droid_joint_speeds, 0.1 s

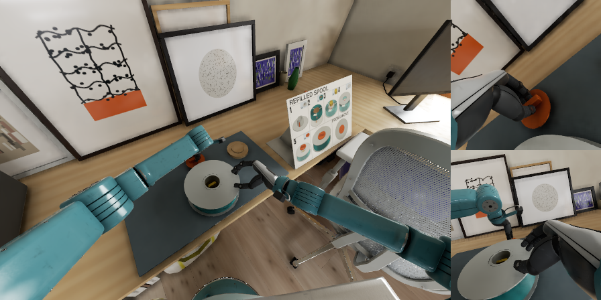R joints 18 49 -46 118 9 -17 92, 444 -89 108, 16 82 -54, 98 -5 20, 34, tips 15 23 124, 21 71 126, 4 71 125. L joints 62 2 -66 59 12 -83 83, 610 62 43, 0 0 -100, -86 -50 0, 8, tips 15 -34 124, 22 -56 125, 4 -57 125. Torso joints 308. Base. Camera 146 -10 583, 67 -9 -74, -13 -99 0

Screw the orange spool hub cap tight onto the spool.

[-0.05, -0.05, 0.00, -0.11, -0.05, 0.10, -0.02, 0.65, 0.000, 0.000, 0.000, 0.000, 0.000, 0.000, 0.000, 0.000, 0.000, 0.20, 0.11, -0.03, 0.32, 0.21, -0.32, -0.02, 1.00, 0.000, 0.000, 0.000, 0.000, 0.000, 0.000, -0.004, 0.006, -0.009, -0.001, 0.000, 0.000, 0.00]
